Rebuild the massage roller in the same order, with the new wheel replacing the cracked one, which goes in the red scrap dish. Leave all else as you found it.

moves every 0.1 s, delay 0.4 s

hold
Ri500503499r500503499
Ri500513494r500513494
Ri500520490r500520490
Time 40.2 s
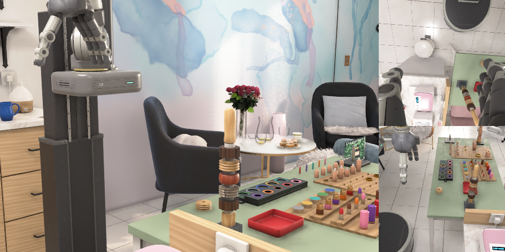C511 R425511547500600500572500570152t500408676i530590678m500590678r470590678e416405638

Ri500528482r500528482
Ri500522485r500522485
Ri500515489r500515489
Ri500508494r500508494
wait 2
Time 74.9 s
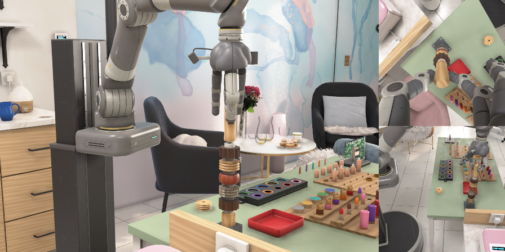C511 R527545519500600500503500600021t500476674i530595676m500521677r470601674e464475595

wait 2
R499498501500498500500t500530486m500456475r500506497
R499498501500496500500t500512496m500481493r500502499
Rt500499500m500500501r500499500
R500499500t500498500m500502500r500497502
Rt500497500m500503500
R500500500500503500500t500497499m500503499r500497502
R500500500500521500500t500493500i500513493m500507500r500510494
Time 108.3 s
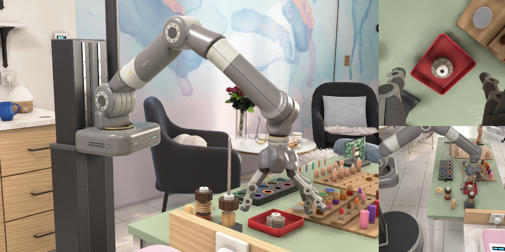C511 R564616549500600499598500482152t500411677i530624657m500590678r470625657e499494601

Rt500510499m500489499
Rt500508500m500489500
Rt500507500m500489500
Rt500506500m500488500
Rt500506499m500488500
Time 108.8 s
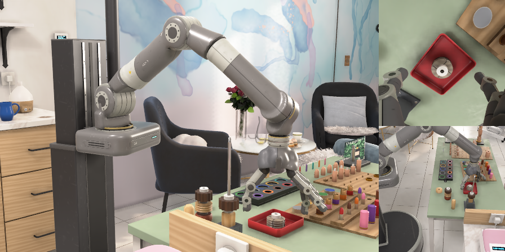C511 R564616549500600499598500482135t500419676i530624657m500578678r470625657e499494601

Rt500507499m500488500
Rt500508499m500488500
Rt500509500m500488500
Rt500509500m500488495
Rt500510500m500488489
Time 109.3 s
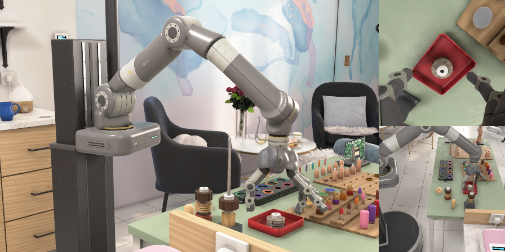C511 R564616549500600499598500482108t500429676i530624657m500560678r470625657e499494601

Rt500510500m500487483
Rt500510500m500489487
Rt500509499m500490492
Rt500512492m500497497
Rt500512488m500496499
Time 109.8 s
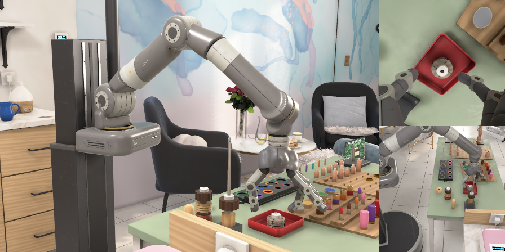C511 R564616549500600499598500482076t500441676i530624657m500540671r470625657e499494601

Rt500512484m500498500
Rt500512488
Rt500509492
Rt500504502i500498502m500490496r500497502
Rt500494505i500501500m500499500r500501500
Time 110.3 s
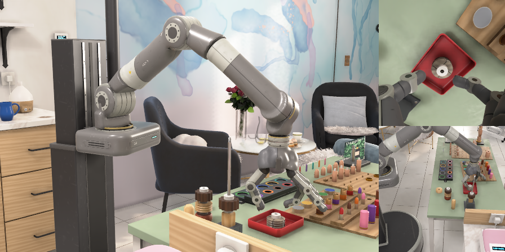C511 R564616549500600499598500482048t500458668i530624657m500530660r470625657e499494601

Rt500498500m500502500
Rt500501498m500505502r500502499
hold
hold
Rt500506498i500499501m500496499r500499501
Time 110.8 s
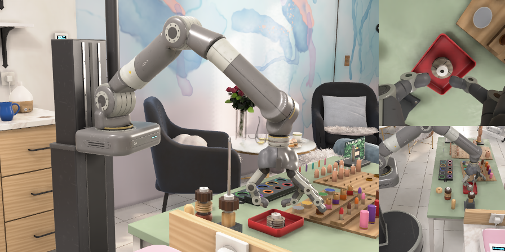C511 R564616549500600499598500482036t500465661i530624657m500524659r470623658e499494601

R500502500501500499500t500502499i500499500m500501500
R501505500501500498500m500501500
R501508500500500498500i500501499
R501509501500499498500
R501510501500499498500i500501500
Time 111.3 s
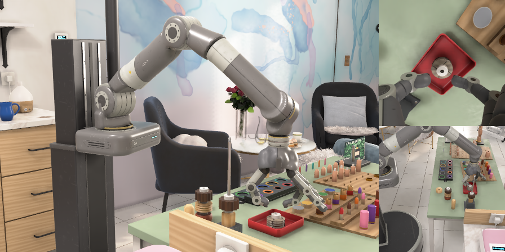C511 R564616549500600499598500482035t500469658i530625657m500527660r470625657e499494601

R500510500
R500509500
R500508501
R500506500
hold
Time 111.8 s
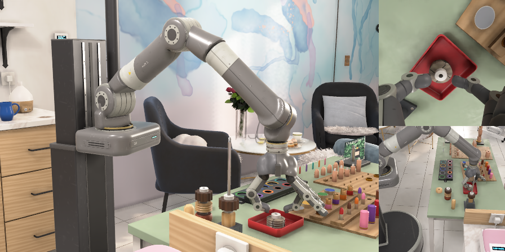C511 R565621549503600500599497483036t500469658i530626656m500528660r470625657e498495599

hold
hold
R499499500t500509500m500492500
R499498500t500501500m500499500
Rt500503499i500497502m500496498r500497502
Rt500504500i500499500m500495500r500500499
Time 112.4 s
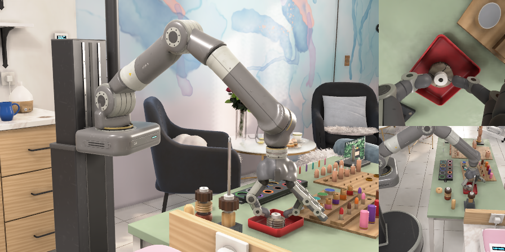C511 R565624549503600500599497483036t500469657i530625657m500528660r470625657e499497598

Rt500508501i500501499m500496501r500501499
Rt500503500m500496501
Rt500503500m500495500
Rt500498499i500498501m500497498r500499501
R500497501t500500499i500493506m500495498r500493506
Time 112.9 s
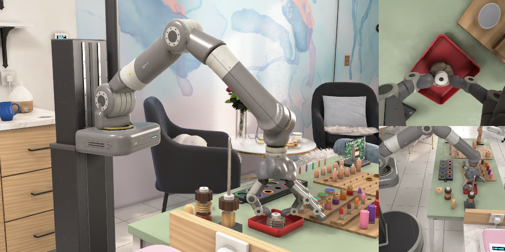C511 R565623549503600500599497483025t500474658i530623658m500523659r470623658e499496598

R500494501i500493506
R500492500t500503499i500492506m500496499r500493506
R499490500t500503499i500492506m500497499r500492506
R496483502t500503501i500507494m500500502r500506495
R491477507t500501500i500509493m500500501r500507494
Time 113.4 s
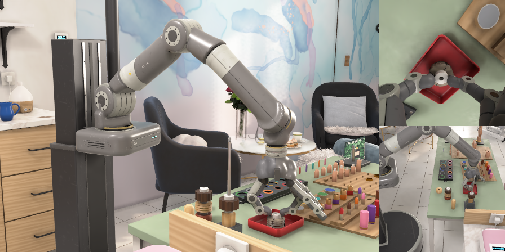C511 R565622549503600500599497483018t500476657i530620661m500518659r470620661e499495598

R479478515t500502500i500503498m500497500r500503498
R475486517t500501500i500503497m500499500r500503497
R485494510500500500500t500502501i500502498m500501501r500502498
hold
Rr500505496
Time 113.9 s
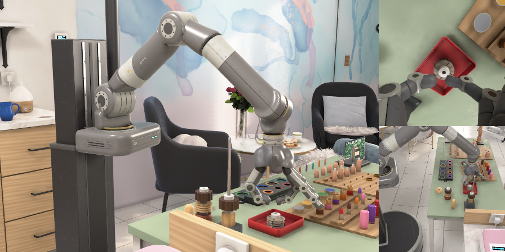C511 R562614552504600500599496483014t500479657i530623659m500516660r470622659e496490601

R501500499500500500500t500495500m500507500
R503502498t500489500m500512500r500504496
R506506496t500489500r500501499
R509508494
R509508493
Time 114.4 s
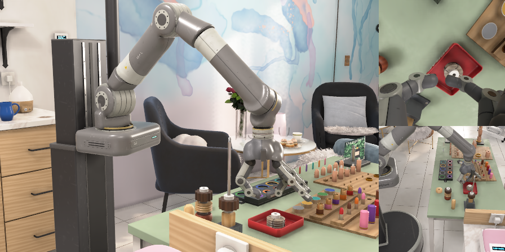C511 R556611555504600499598496483013t500481658i530624657m500517660r470623659e491483604

R509509494
R510509494
R510508494
R508508494500500500500
R505509496
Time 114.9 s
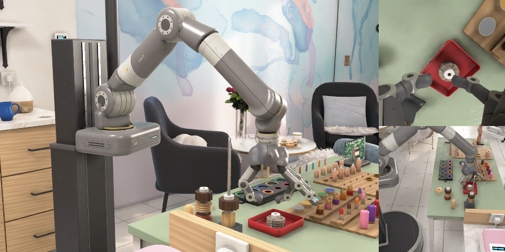C511 R560615552504600500598496483035t500470658i530624657m500528660r470625657e494487602

R504509498
R502509499
R500508499
R499507500
R500506500
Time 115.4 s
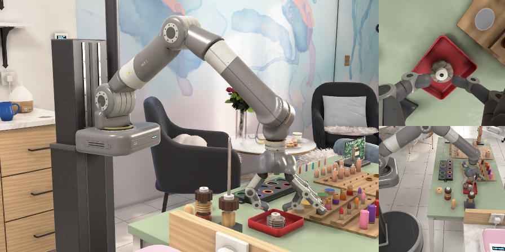C511 R564620550503600500599497483036t500469658i530624657m500528660r470625657e497493599

hold
R500501500
hold
hold
Rt500507500m500494500
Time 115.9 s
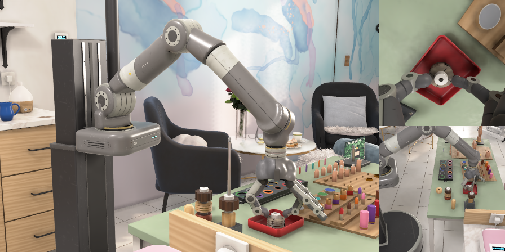C511 R565624549504600500598496483036t500469658i530624657m500528660r470625657e499496598

Rm500489500
hold
Rm500495500
Rt500498500
Rt500499499i500498502m500497498r500497502
Rt500500498i500494505m500495497r500493506
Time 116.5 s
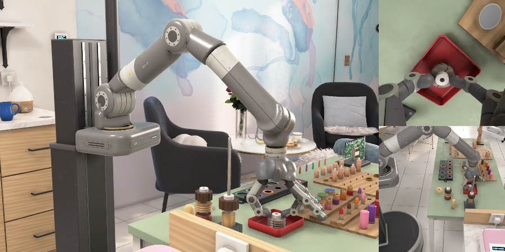C511 R565624549504600500598496483022t500475658i530624657m500520661r470625657e499496598

Ri500493506r500493506
R500499500t500504499i500492506m500495499r500492506
R500497500i500492506m500496499r500492506
R500495500i500492506r500492506
R500494500500501501500t500504499i500492505m500495498r500492505
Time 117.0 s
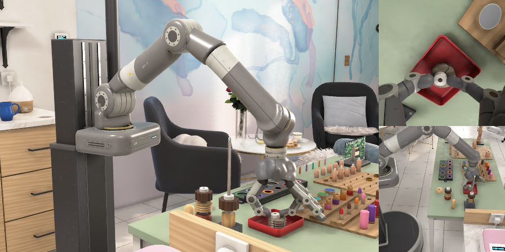C511 R565624549504600500598496483021t500474657i530621660m500518659r470621660e499496598

R500494500i500492505r500492505
R500495500i500492505r500493504
R500496500i500493504r500493504
R500497500i500494503r500494503
hold
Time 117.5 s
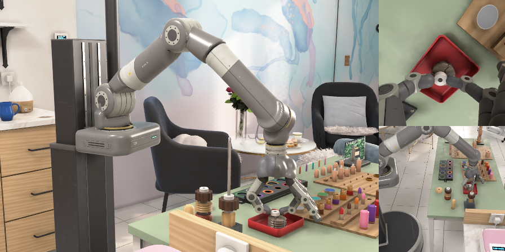C511 R565621549503600499598497482019t500475658i530608669m500518660r470608670e499495599

hold
R499493501
R497486502
R487480509
R476479517
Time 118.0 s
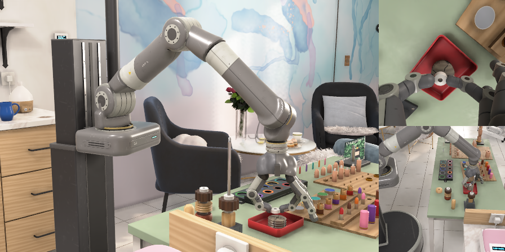C511 R565620549503600500598497482019t500475658i530600673m500518660r470600674e498494599

R466483524
R459490529
R456496531
R456498531500499500500
R456500531
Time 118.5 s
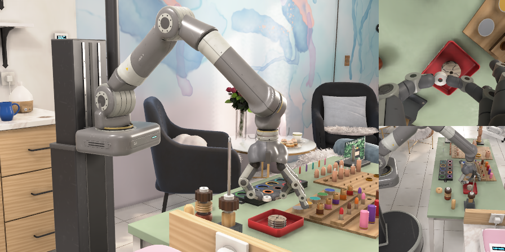C511 R557611555503600499598496482019t500475658i530600673m500518660r470600674e493486603

R456502531
R457506530
R458509529
R465516525
R474521518
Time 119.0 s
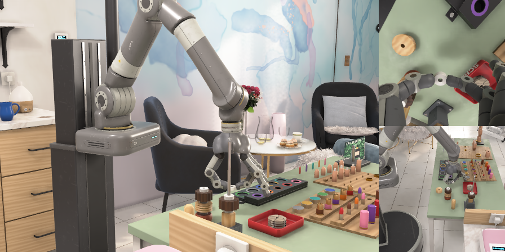C511 R534610572504600499598496483019t500475658i530600673m500518660r470600674e478470614

R486521509
R496517503
R500510501
R500503500
hold
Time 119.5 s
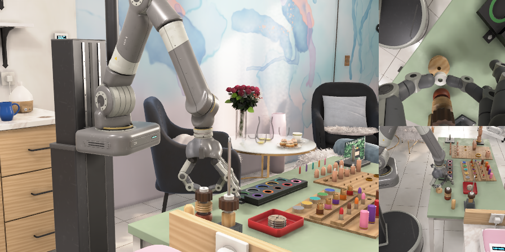C511 R515619586504600499598496483019t500475658i530600673m500518660r470600674e472465619

hold
R501504500
R502507500
R502508500
R501506500
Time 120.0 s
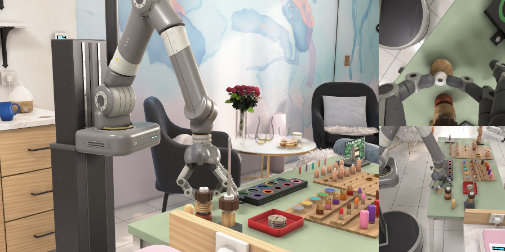C511 R515621586504600499599496483019t500475658i530600673m500518660r470600674e473467617

hold
R500501500
hold
hold
hold
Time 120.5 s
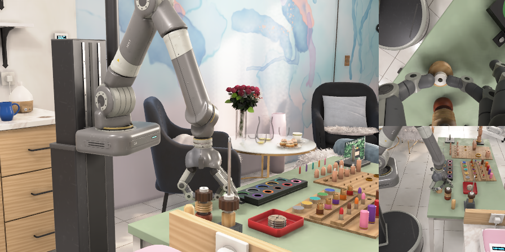C511 R515625586503600499599497483019t500475658i530600673m500518660r470600674e476468615

R501500501
hold
R500500500
hold
Rm500496499
Rt500503499m500497499
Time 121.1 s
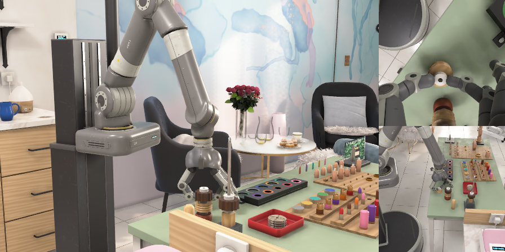C511 R516625586503600499599496483019t500475658i530600673m500518660r470600674e476468615

Rt500501500m500499500
Rt500499500m500500499
Rt500497500m500502499
Rt500496500m500503499
Rt500495500m500504500
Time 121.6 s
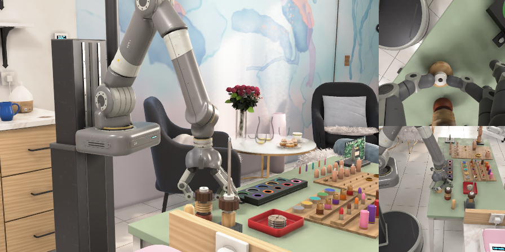C511 R516625586503600499599496483020t500475658i530600673m500518660r470600674e476468615

Rt500493500i500512493m500509500r500512493
Rt500493500i500515491m500507500r500518489
Rt500496500i500515490r500519487
Rt500501500i500512491r500513490
Ri500509493r500508493
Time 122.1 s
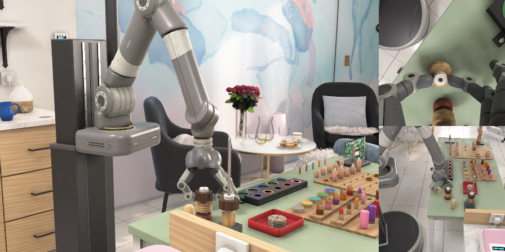C511 R516625586503600499599496483028t500471658i530600673m500522660r470600674e476468615

Ri500508494r500505496
Ri500504497r500503498
R500496500i500503498r500502499
R500491500
R500487500500500501500i500501499
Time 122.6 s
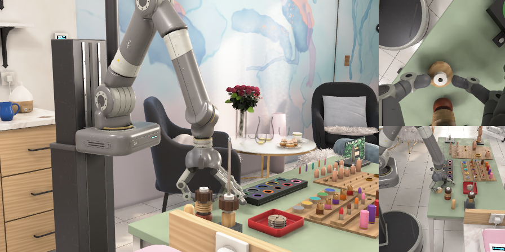C511 R516625586503600499599496483037t500468657i530620660m500528660r470622659e476468615

R500485500501500502500
R501485500501500503500
R501487500
R500492500
R499498500500500501500
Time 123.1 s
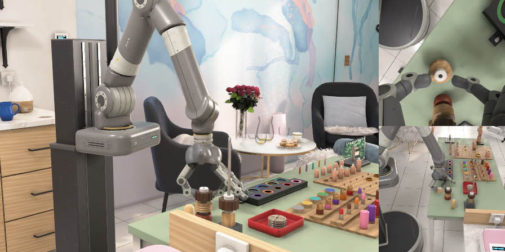C511 R516620586503600499599497483036t500469658i530624657m500528660r470625657e474467617

hold
R501500500
Rt500500501m500501501
R500500500t500494508m500508507
Rt500477517m500527517
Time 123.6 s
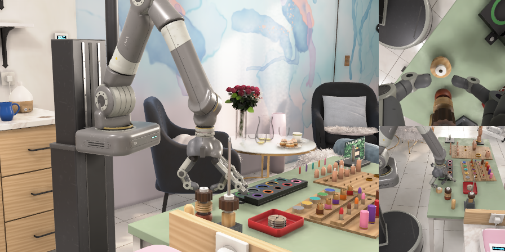C511 R515616586500600500599500483036t500469658i530624657m500528660r470625657e472465620

Rt500457520m500548519
Rt500447512m500552511
Rt500463504m500536502
Rt500475497m500517498
hold
Rm500502499
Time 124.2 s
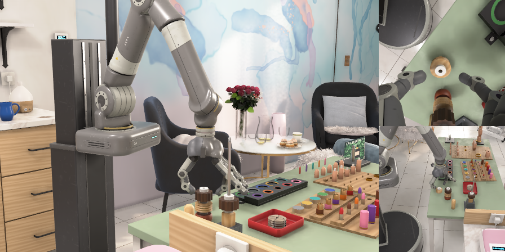C511 R516616586500600500599500483080t500450673i530624657m500553677r470625657e472465620

Rt500502499m500496499
Rt500512500m500488500
hold
Rt500510499m500489500
Rt500508499m500489499
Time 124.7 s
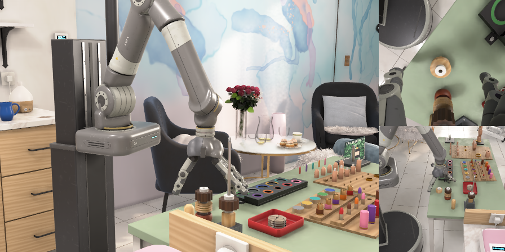C511 R516616586500600500599500483152t500408676i530624657m500590678r470625657e472465620

Rt500507499m500490499
Rt500506500m500489500
Rt500507500m500488500
Rt500507500m500487500
Rt500508500m500488500
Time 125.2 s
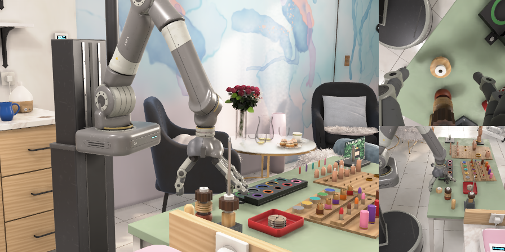C511 R516616586500600500599500483129t500422676i530624657m500574678r470625657e472465620

Rt500508500m500488500
Rt500509500m500488500
Rt500509500m500495500
Rt500510500m500495500
Rt500510500
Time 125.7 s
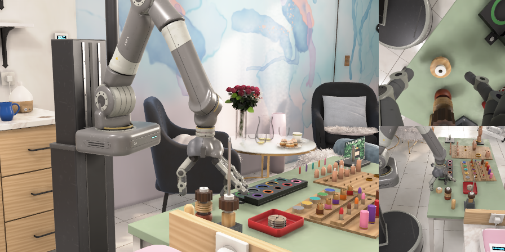C511 R516616586500600500599500483102t500431676i530624657m500556678r470625657e472465620

Rt500510500
Rt500509500
Rt500503499i500500501m500493499
Rt500515498i500496504m500473495r500497502
Rt500503500i500500501m500496500r500500499
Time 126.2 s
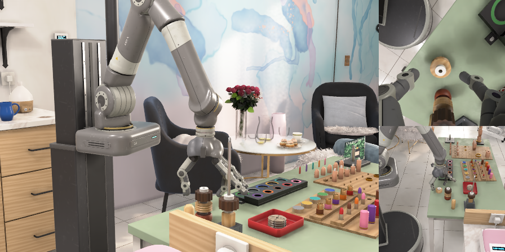C511 R516616586500600500599500483079t500443676i530624657m500546678r470625657e472465620

Rt500502500m500507501r500501499
R499504500i500502498
R499508500
R499511500
R499512501i500503497
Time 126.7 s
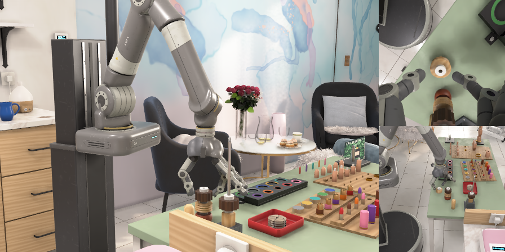C511 R516616586500600500599500483052t500456676i530624658m500531677r470623658e472465620

R499512501m500501500
R499512500
R500511499
R500509500
R500505500
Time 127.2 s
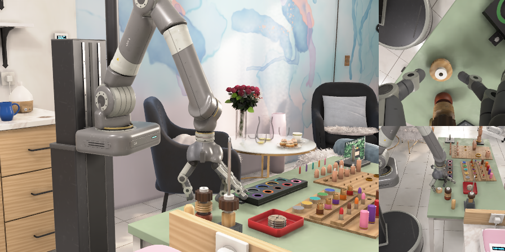C511 R515621586500600500599500483067t500454676i530622659m500544678r470625657e476468617

hold
hold
Rt500504500i500502498m500496500
Rt500512500m500488500
hold
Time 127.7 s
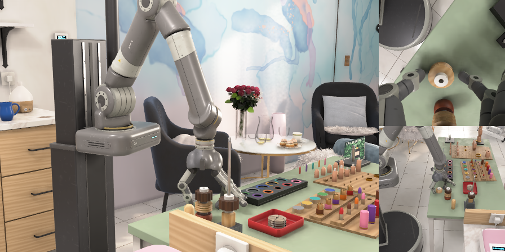C511 R515626586500600500599500483067t500454676i530622659m500544678r470625657e478470615

Rt500512500i500503497m500488500
Rt500501500m500498500
Rt500502499i500502498m500494498r500497503
Rt500505498i500498502m500489497r500493506
Ri500494505m500490497r500493506
R500499500t500508499i500492506m500490498r500492506
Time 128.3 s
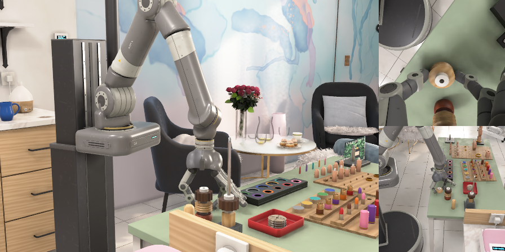C511 R515626586500600500599500483048t500463676i530621660m500534678r470625657e478470615

R500493500t500507499i500492506r500492506
R499485500501500499500i500493505r500492506
R499473498i500494504r500492505
R499462493500500500500i500495503r500492505
R501455486r500492505
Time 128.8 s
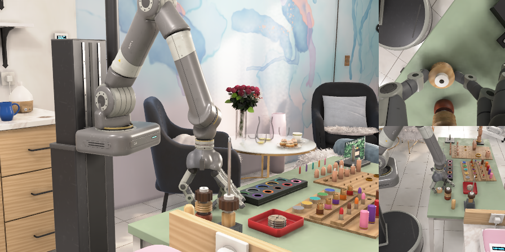C511 R515625586500600500599500483046t500464676i530614666m500533678r470616664e477469616

R501454479i500496502r500492505
R502455471i500496502r500493504
R502457467i500495502r500496502
R502460464i500495502
R502463462i500495502r500498501
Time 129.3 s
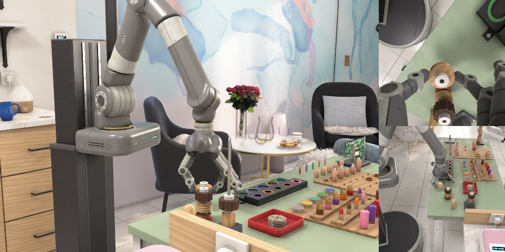C511 R515606582501600500599499483046t500464676i530606671m500533678r470605672e465461624

R502464460i500494503r500498501
R502465460
R502465460
R502465460
R502465460
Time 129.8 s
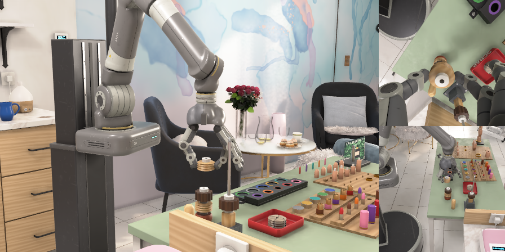C511 R515586565501600500599499483046t500464676i530599674m500533678r470599675e460460624

R502466459
R503468458
R504470457
R505475457
R505482459
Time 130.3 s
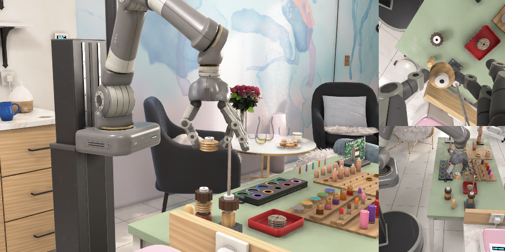C511 R516566543500600501599500483046t500464676i530595676m500533678r470598675e461462618

R505491468
R503497480
R502500491
hold
R500500500
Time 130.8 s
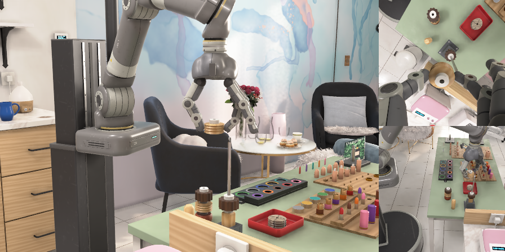C511 R518551520500600501599500483046t500464676i530595677m500533678r470598675e467471604

hold
hold
hold
R505500502
R509501505
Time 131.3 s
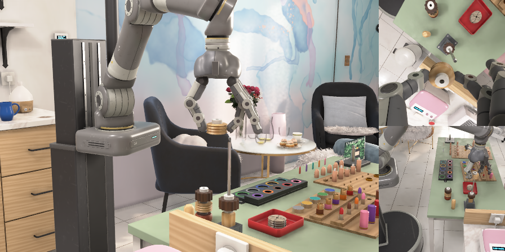C511 R519550514500600501599500483046t500464676i530595677m500533678r470598675e469474599

R513501507
R515502508
R514503508
R512505506
R507506503
